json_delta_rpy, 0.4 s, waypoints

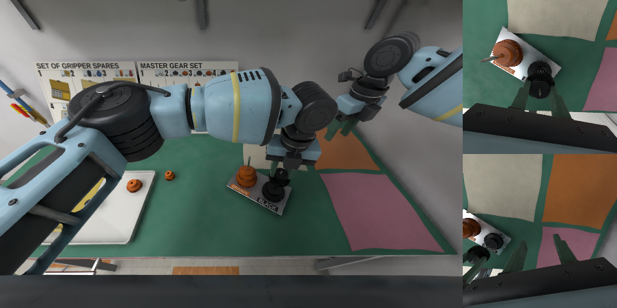R 544 -318 1003, 0 0 -100, 35 -94 0, 53. L 439 -140 949, -1 0 -100, -17 -98 0, 37. Base. Head 0 49. Camera 191 0 1310, 66 0 -75, 0 -100 0

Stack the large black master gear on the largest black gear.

{"left": {"position": {"x": 0.0, "y": 0.0, "z": -10.2}, "grip": 0.00}, "base": {"forward": 0.0, "left": 0.1, "turn_left": 0.0}, "head": {"pan": -0.1, "tilt": 0.0}}
